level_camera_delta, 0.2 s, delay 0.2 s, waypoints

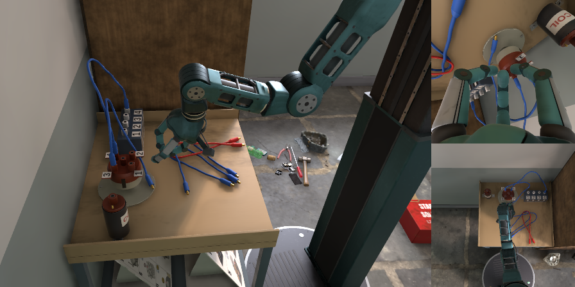R -118 583 698, -62 79 -2, -72 -58 -39, 22, tips 0 -20 150, 21 12 152, 12 -7 130. Base. Camera 705, 3 62 79, 100 -5 0

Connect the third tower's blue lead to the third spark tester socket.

R495545510464507483501t500498501i500500500m500500500 B500500500
